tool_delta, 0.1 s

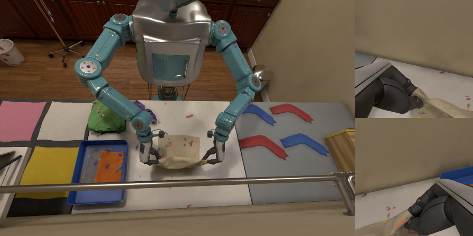R -23 757 152, 59 79 -15, -54 26 -80, 0, tips 12 40 124, 22 47 125, 5 47 125. L 198 756 160, -58 79 -19, -60 -26 76, 0, tips 14 -44 124, 22 -52 126, 6 -49 126. Base. Camera 905, 8 89 45, 100 -9 0

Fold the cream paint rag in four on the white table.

R493495501501499503500t507535482i496478488m501489493 L494504502497498499500t505466481i497526487m499513492 B500500500
